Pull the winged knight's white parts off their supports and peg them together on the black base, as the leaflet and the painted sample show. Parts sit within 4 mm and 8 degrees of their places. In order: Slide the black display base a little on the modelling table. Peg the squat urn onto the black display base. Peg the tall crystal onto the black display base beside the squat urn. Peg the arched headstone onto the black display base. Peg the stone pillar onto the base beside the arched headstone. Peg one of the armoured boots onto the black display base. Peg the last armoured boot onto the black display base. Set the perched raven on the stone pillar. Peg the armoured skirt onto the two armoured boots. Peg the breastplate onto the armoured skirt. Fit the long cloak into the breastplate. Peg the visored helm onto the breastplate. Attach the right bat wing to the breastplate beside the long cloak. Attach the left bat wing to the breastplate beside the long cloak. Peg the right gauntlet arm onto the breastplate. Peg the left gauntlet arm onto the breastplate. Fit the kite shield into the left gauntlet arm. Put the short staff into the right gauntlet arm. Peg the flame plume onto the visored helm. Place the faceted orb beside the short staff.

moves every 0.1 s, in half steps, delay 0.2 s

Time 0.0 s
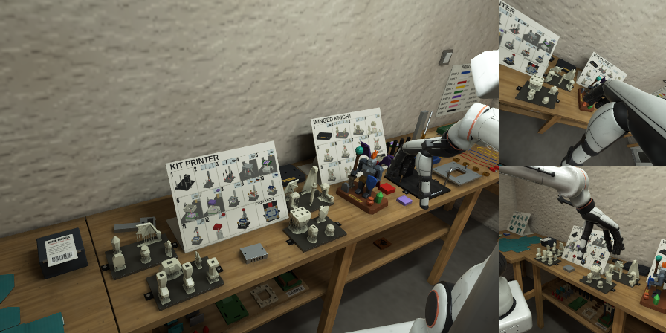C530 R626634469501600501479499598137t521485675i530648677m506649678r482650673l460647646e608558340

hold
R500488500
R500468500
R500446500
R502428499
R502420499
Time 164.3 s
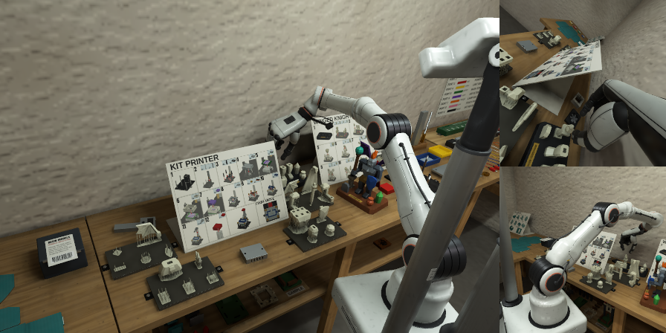C530 R540671572484598511410491458023t521536677i522598679m509561607r486557594l470555585e607598484

Rt500457499i506537500m498554564
Rt501465497i507530497m499581550
Rt501477496i508519496m502558524
Rm503531502
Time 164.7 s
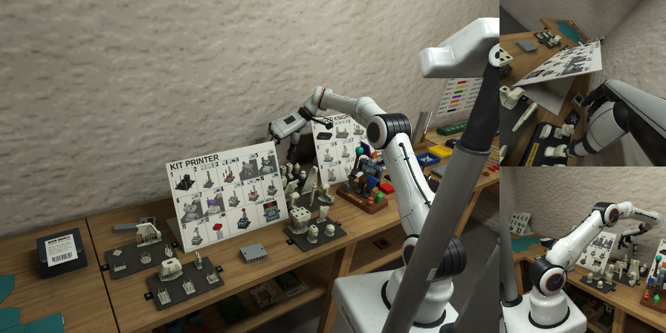C530 R540671572484598511410491458111t521494678i528639680m506614675r486557594l470555585e607598484

Rm502513499
Rm501510499
hold
hold
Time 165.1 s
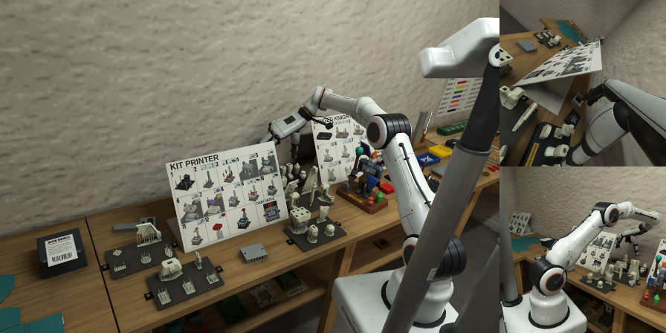C530 R540671572484598511410491458137t522484675i534648677m509648678r486557594l470555585e607598484

R502474499500502500500t500510502i500495501m500494500
R501448497498506501500t500515502i500489501m500488500
R497420492498510501500t500514501i500488500m500488500
R494406487497514499500t500510499i500490499m500488500
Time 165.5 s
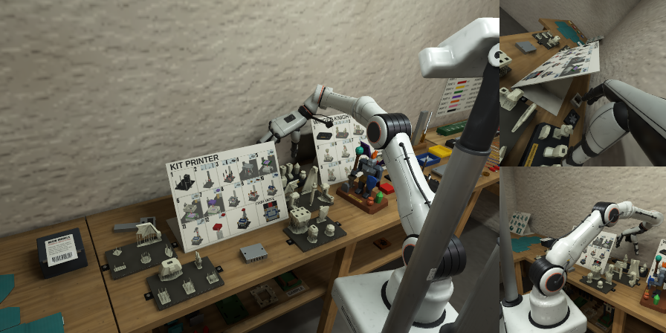C530 R540666572484598511409490460127t522494677i534641679m509643678r486557594l470555585e607597484

R485398474499518498500t499509499i500490499m500488500
R478404461497518499500t499511500i500488500m500488500
R467414446497518499500t500513500i500486500m500488500
R459430436497520499500t500512500i500486500m500488500
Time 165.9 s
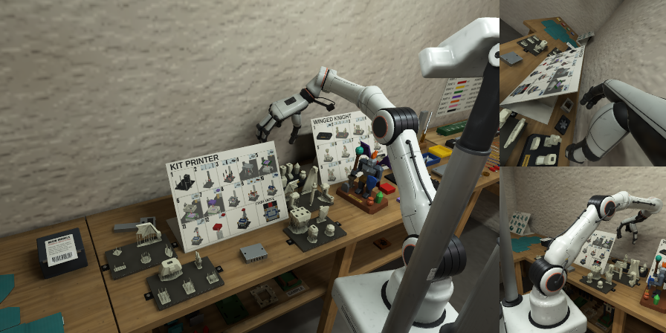C530 R537646567487598511404490472097t521508676i534626678m509626678r486557594l470555585e608589476

R451444424497522499500t500510500i500487500m500488500
R448456416497524499500t500510500i500488500m500488500
R444466411497524499500t500509500i500488500m500488500
R444470409496524499500t500509500i500495500m500489500
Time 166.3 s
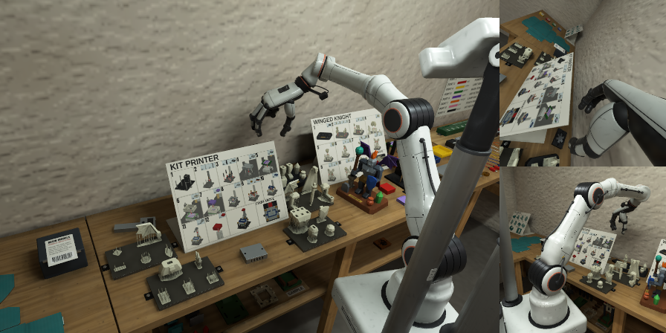C530 R525633549490599511401491491063t521524677i534606678m509608678r486557594l470555585e608577459

R444472411496524499500t500509500i500496500m500495500
R444474411497524499500t500503500i500497500m500496500
R444476411498524501500t500503500
R444480411496526501500t500502499i500499500m500497499r500501499l500500499
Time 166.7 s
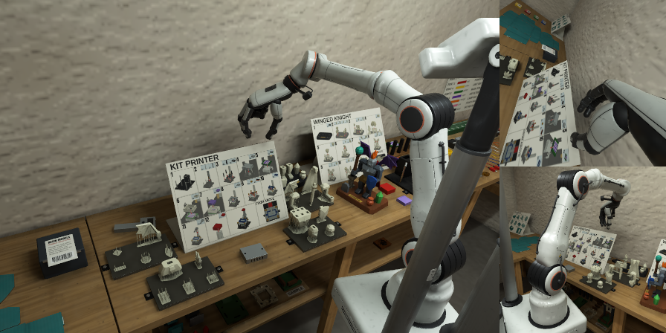C530 R512627530494599510401493510047t521532677i534600678m509600678r486557594l470555585e609570443

R444488411496526499500t500501500m500499500r500501500l500501500
R444498411496526499500t500504500i500499500m500498500r500500499l500500499
R444512411496526499500t501509498i499496499m500496499r499500496l501501497
R445522413496526499500t500499500i500500501m500501500r499500500l501500500
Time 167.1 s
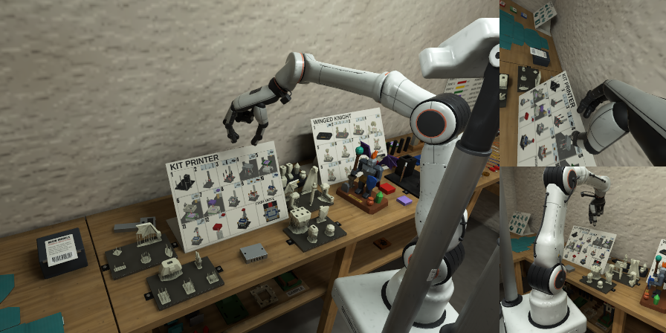C530 R501626513496600508404494527043t521534676i534599678m509598678r486557593l470556584e611567432

R446534415496526499500t500496501i500501501r500500502
R449542418496526499500
R451552424496526499500l500500501
R452560428496526499500
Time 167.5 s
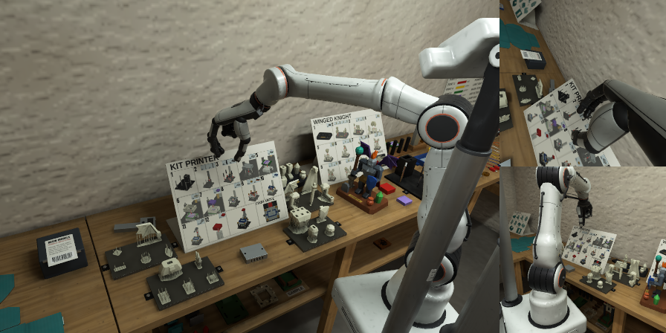C530 R487634492498600505412496548044t521534677i533599678m509599678r486557594l470556584e610566427

R455564429496526499500
R455564429496526499500
R455564429497524499500
R457564430497524499500
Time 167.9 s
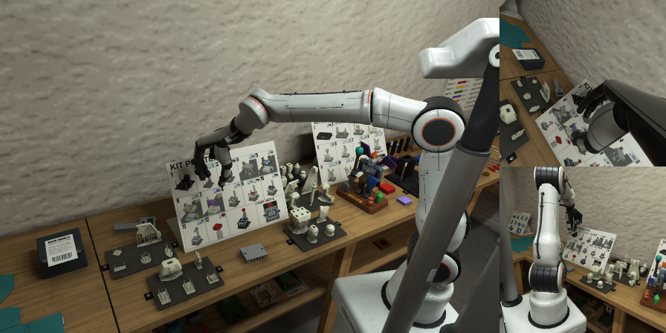C530 R476649477500600502423499564044t521533677i533599678m509599678r486557594l470556585e603568426

R455564429496524499500
R455564431496522499500
R455564431496520499500
R455566431497518499500
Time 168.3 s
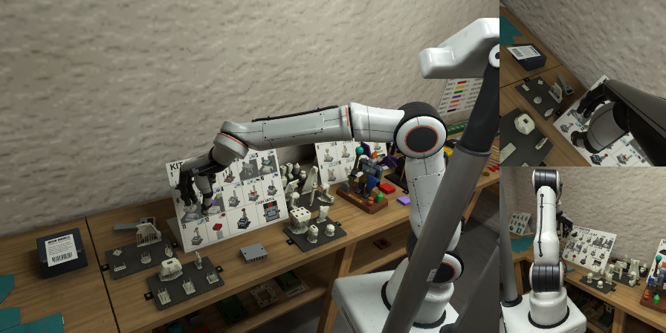C530 R466663461501600499435502576044t521533677i533599678m509599678r486557594l470556585e592572424

R456564433498518501500
R459562436498516501500
R466556444498512501500
R474548456498510501500
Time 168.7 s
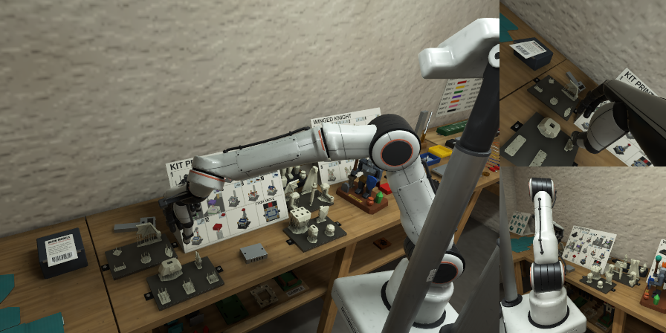C530 R457677447502600497446504584044t521533677i533599678m509599678r486557594l470556585e578579420

R481534470498506501500
R490522482498502501500
R497510492
hold
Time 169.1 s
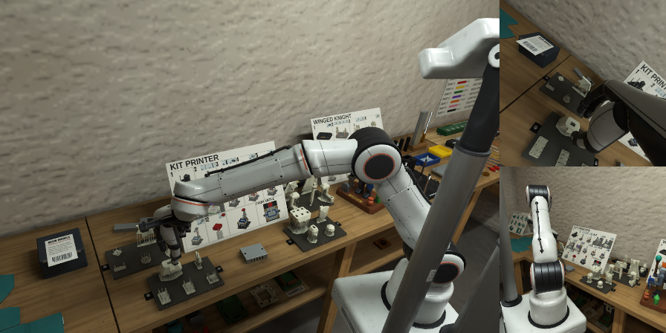C530 R453685441502600496449504586044t521533677i533599678m509599678r486557594l470556585e571584417

hold
hold
hold
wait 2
R503498501
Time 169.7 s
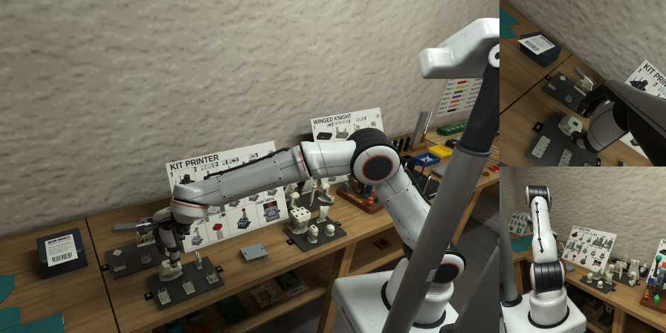C530 R453685441502600496449504586044t521533677i533599678m509599678r486557594l470556585e571584417

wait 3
R501518502
R501536502500502500500
R501546502
R500538500
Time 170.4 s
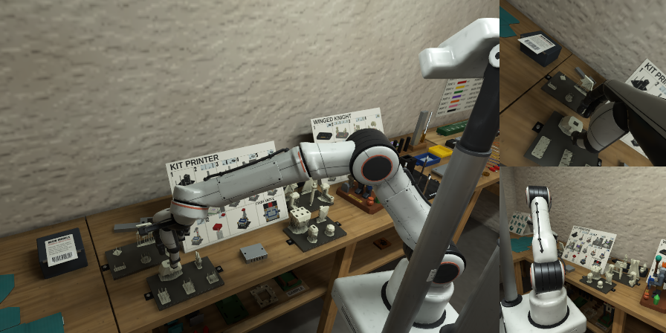C530 R453690441502600496450505586044t521533677i533599678m509599678r486557594l470556585e569585417

R503522501
hold
hold
hold
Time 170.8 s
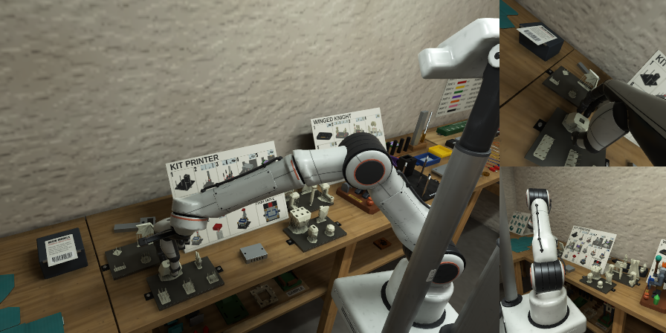C530 R453694441502600496450505586044t521533677i533599678m509599678r486557594l470556585e568587417

Rt500507499i500494499m500495500
hold
Rt500505500i500494500m500495500
Rt500503500i500496500m500495500
Rt500498500i500501500m500495500
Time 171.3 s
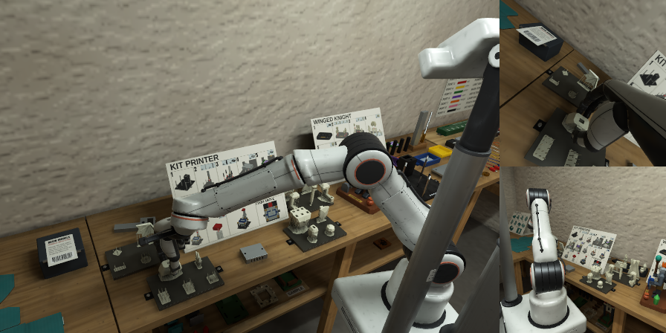C530 R453694441502600496450504586034t521539676i533594678m509594678r486557594l470556585e568587417

Rt500506498i500497499m500497499r500500498l500500499
Rt501516496i499493498m500494497r500500496l501500496
Rt502523494i499489497m499491496r500500496
Rt502521494r500500496l501501496
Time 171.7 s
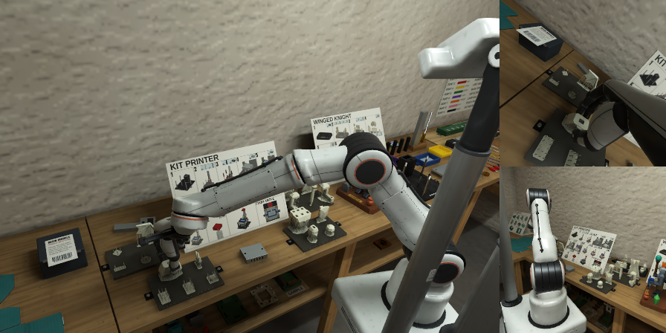C530 R452694441502600496450504586031t521540676i534592678m509592678r486557592l470556583e568587417

Rt502521494i499489497m499490496r500500496l501501496
Rr500500496
Ri498489497r500501496l500501497
Rr500501496l500501497
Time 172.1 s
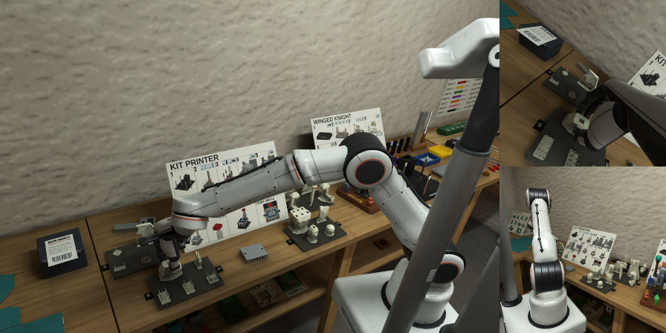C530 R453694441502600496450504586030t521541676i534592678m508592678r486557586l470557578e568587417

R502488499
R502470499r499501497l500501497
R502454499
R503450501m500490496r499502498l500501498
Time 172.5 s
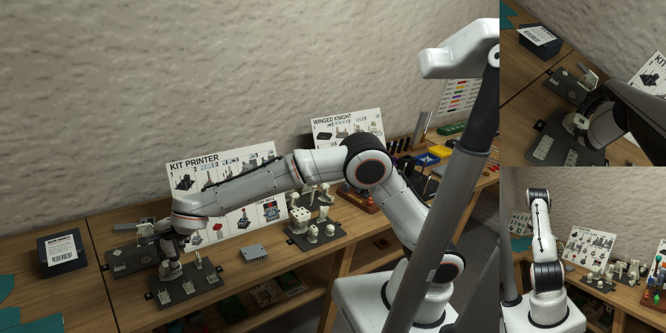C530 R452691441502600496450504586030t521541676i533592678m508592678r486558582l470558575e569586417

R503462501
R502478499
Rr500502498
hold
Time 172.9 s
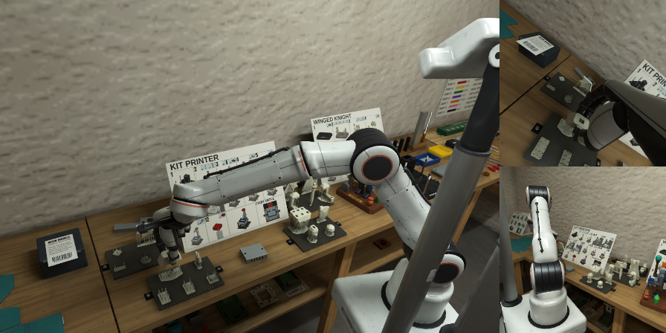C530 R453684441502600496450504586030t521541676i533592678m509592678r486560581l469559573e571584417

hold
R523492507
R549484513
R577478520500498500500
R594482523
